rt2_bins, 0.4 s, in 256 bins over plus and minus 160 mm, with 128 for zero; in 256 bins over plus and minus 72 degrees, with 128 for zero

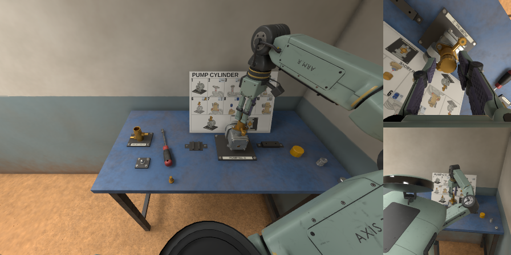R 704 -45 199, 0 0 -100, -86 50 0, 39. Base. Camera 235 24 533, 70 21 -69, 29 -96 0

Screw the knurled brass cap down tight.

0 128 129 127 128 128 170 171 128 128 128
